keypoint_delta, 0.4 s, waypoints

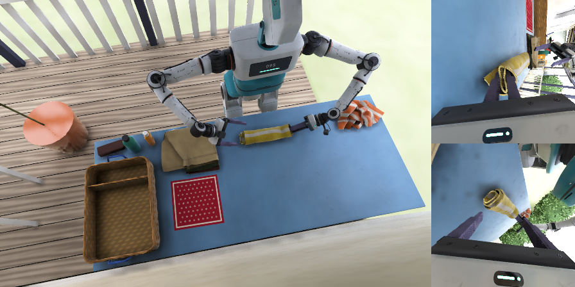R 95 1174 525, 81 57 16, 34 -66 67, 115. L 375 1264 575, -85 50 -15, -49 -87 -8, 17. Base. Camera 1296, -3 93 37, 100 3 0

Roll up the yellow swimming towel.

R513492500514483476478529524 L501501500501502501496494500 B500500500
